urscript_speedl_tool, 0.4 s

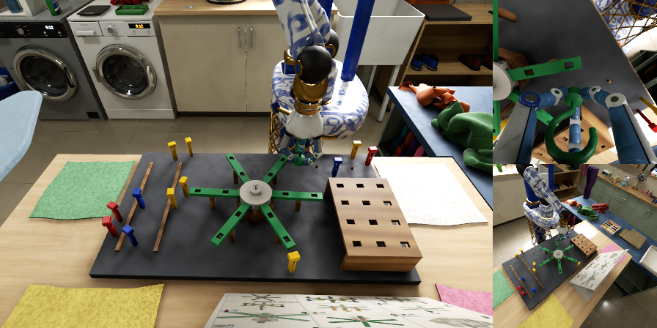R 135 498 552, 1 100 1, 96 -1 28, 23, tips 0 -20 147, 14 9 146, -18 11 147. Base. Camera 614, -1 69 73, 100 1 0

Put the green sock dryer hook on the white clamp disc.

speedl(in_tool([-0.052, -0.142, -0.039, 0.02, 0.00, -1.31]), a=5)
rq_move(240)
set_thumb([0.000, 0.000, 0.000])
set_index([0.000, 0.000, 0.000])
set_middle([0.000, 0.000, 0.000])
set_base([0.000, 0.000, 0.000])
